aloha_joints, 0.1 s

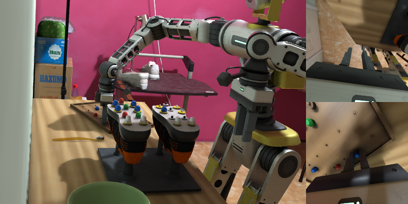R joints 84 61 -122 84 -89 53 38, 427 -403 803, 0 0 -100, 26 97 0, 16. L joints 46 83 -34 123 -87 103 30, 330 359 1047, 0 0 -100, -14 -99 0, 30. Torso joints 458. Base. Camera 892 1043 1350, -41 -87 -28, -91 39 12
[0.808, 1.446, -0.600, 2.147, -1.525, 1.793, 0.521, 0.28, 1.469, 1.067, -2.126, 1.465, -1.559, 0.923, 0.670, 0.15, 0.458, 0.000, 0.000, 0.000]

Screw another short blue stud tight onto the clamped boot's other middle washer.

[0.808, 1.447, -0.600, 2.147, -1.525, 1.792, 0.521, 0.28, 1.532, 1.109, -2.111, 1.530, -1.571, 0.993, 0.652, 0.10, 0.458, 0.000, 0.000, 0.000]
